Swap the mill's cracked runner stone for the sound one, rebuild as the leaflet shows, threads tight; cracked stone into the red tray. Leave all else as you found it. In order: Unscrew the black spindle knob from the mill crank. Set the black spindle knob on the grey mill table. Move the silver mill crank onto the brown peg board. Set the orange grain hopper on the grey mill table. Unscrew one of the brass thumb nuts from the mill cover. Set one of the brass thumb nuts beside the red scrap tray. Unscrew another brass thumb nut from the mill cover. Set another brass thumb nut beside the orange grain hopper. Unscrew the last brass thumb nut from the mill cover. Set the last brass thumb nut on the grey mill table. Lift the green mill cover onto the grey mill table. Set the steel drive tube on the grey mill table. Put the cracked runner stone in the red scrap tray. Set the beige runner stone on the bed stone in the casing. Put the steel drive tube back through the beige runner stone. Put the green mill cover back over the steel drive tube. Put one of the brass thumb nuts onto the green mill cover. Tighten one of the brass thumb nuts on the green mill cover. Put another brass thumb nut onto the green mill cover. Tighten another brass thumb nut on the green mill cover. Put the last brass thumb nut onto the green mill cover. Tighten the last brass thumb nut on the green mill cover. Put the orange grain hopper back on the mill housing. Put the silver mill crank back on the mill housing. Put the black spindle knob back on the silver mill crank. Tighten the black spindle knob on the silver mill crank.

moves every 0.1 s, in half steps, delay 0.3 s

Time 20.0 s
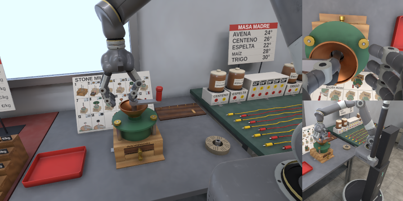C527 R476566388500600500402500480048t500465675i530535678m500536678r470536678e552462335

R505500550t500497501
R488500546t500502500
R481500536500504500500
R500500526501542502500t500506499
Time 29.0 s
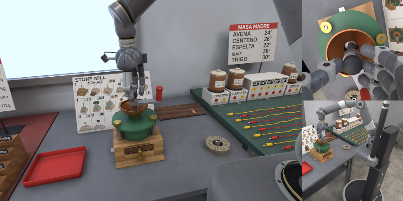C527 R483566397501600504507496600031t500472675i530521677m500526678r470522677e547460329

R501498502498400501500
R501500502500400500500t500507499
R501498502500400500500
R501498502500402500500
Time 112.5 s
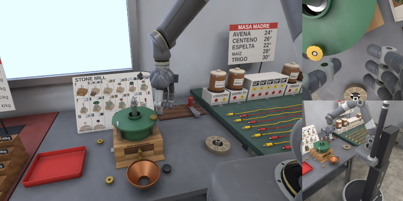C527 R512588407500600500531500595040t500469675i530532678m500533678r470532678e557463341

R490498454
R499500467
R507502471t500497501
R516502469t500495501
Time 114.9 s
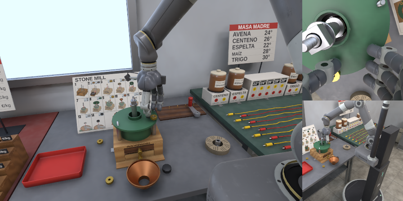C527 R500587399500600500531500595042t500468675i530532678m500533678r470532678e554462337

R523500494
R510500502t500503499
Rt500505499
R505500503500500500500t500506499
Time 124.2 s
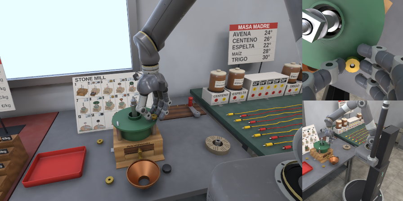C527 R503587390502600503567496574023t500476676i530516677m500522678r470516677e554458329

R501500502500402500500i500499500m500493498r500499500e524500517
R501494502500414500500
R501478502500450500500
R501460502
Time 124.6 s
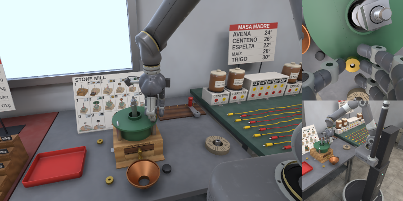C527 R503587390500600504497496600022t500476676i530516677m500522679r470515677e558458331

R500440500
R502434499
R511450494500504500500
R523480487497508500500
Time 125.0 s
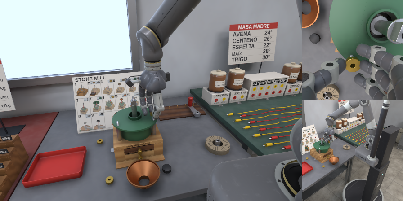C527 R504581390499600504466496594022t500477675i530515677m500523679r470515677e562456328

R541512477497512500500m500491497
R556536470500516500500
R559552468500516500500
R553562470500516500500
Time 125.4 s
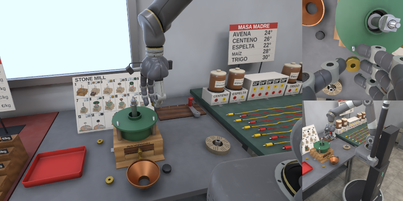C527 R507573388499600503470496595022t500477675i530515677m500523679r470515677e565453321

R545578476499514498500
R538590480499510498500
R533598481502508499500
R532600482502508499500
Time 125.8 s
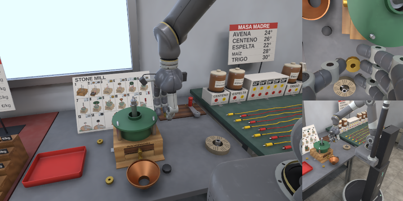C527 R518583382499600504480496598022t500477675i530515677m500523679r470515677e566452319

R526602484500508500500
R521600488501508502500
R516590492
R511572494
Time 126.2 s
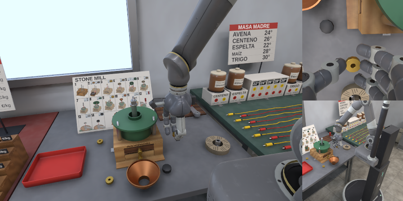C527 R527607378500600503488497599022t500477675i530515677m500523679r470514677e562458334

R505550496
R502530499t500504499m500494498
R500512500t500501500m500499500
Rt500499500i500501500m500501500r500501500
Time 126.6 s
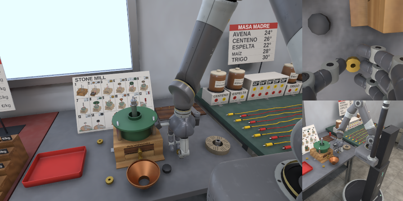C527 R530626376500600503491497600022t500477675i530515677m500523679r470514677e554466345

Rt500497500i500503500m500502500r500503500
Rt500496500i500504500m500503500r500504500
Rt500493500i500508500m500505499r500508500
Rt500486501i500515501m500509500r500515501
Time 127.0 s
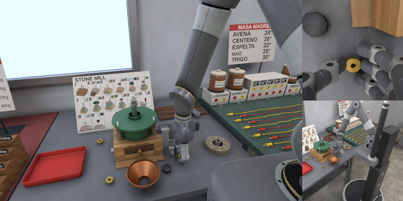C527 R530628376500600503491497600024t500477675i530515677m500524679r470515677e553467346

Rt500484501m500507500
Rt500485501m500504500r500510501
Rt500488500i500504500
Rt500491500i500502500m500500499
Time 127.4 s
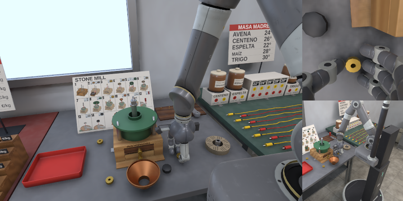C527 R530628376500600504491496600037t500470675i530526678m500531679r470525678e553467346

hold
hold
Rt500499501
Rt500501501
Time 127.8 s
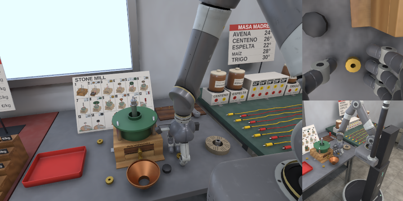C527 R530628376500600503491497600050t500459675i530532678m500533678r470532678e553467346

Rt500502501
Rt500503501
Rt500503501
Rt500498501i500506500m500506500r500506500
R500488503t500488500i500514500m500514500r500515500
R500470503t500482500i500517500m500517500r500517500
R497440503502498499500t500489499
R493414504500492500500t500496499
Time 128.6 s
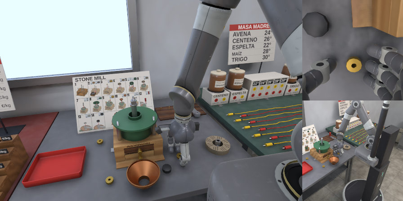C527 R530628376500600503491497600051t500459676i530533678m500533678r470533678e554467346

R487398506500484500500
R484394508500480500500t500502500
R479392509497478500500
R478394511497478500500
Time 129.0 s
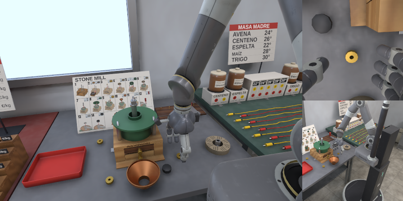C527 R528613377500600504487496599080t500446676i530549678m500550678r470549678e562458333

R479406512497478500500
R478422511499476498500
R464432519499462498500
R446432526497444500500
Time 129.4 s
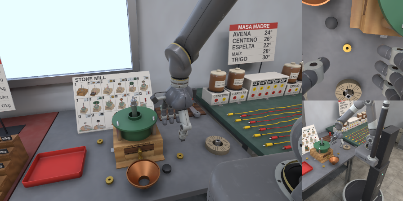C527 R524590379499600504471496596079t500448676i530550678m500550678r470550678e568452318

R436430532497430500500
R431428536500424500500
R431432533500424500500
R434444533500428500500
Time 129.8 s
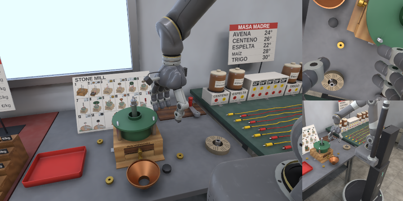C527 R515574383498600503440497580079t500448676i530550678m500550678r470550678e568451317

R436466532500432500500
R440486531499434498500
R443506528499438498500
R446520526500442500500e484532562
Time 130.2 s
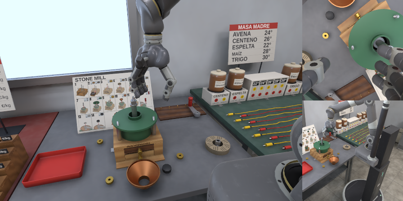C527 R500560390497600502406497535079t500448676i530550678m500550678r470550678e565454325

R461546519501456502500
R476570512501474502500
R487568506501486502500
R494552502501494502500
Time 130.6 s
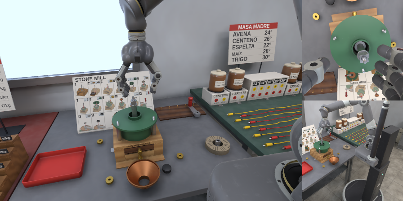C527 R488563396498600500401498489079t500448676i530550678m500550678r470550678e561461338

R500528500
hold
R500500500500500500500
hold
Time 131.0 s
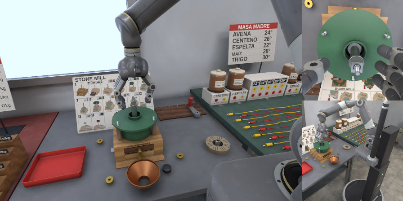C527 R485576397498600499402498480079t500448676i530550678m500550678r470550678e559465344

hold
R502514499
R502528499
R500544500
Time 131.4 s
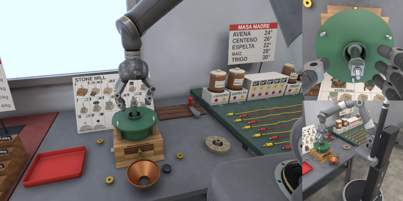C527 R485576397498600499402498480079t500448676i530550678m500550678r470550678e558465344

R498550501
R500542500
R502528499
R502514499
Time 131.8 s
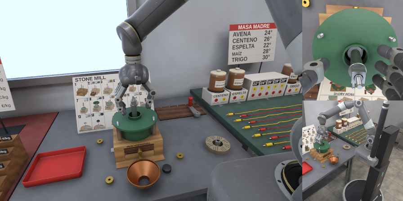C527 R485582397498600499402498480079t500448676i530550678m500550678r470550678e557467346

hold
Rt500508500i500492500m500492500r500492500
Rt500512500i500488500m500488500r500488500
Rt500512500i500488500m500488500r500488500
